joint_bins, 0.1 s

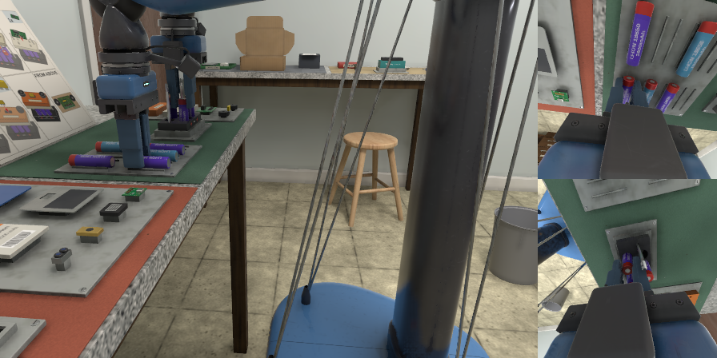R joints -36 9 78 0 -87 -54, 411 26 869, 0 0 -100, 100 1 0, 20. L joints 6 -1 82 0 -81 -5, 414 251 822, 0 0 -100, 1 -100 0, 17. Torso joints 832. Base. Camera 156 806 1001, 10 -93 -35, -99 -11 0

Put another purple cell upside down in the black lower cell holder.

128 127 139 128 118 128 55 127 128 134 129 119 134 34 128 128 128 128
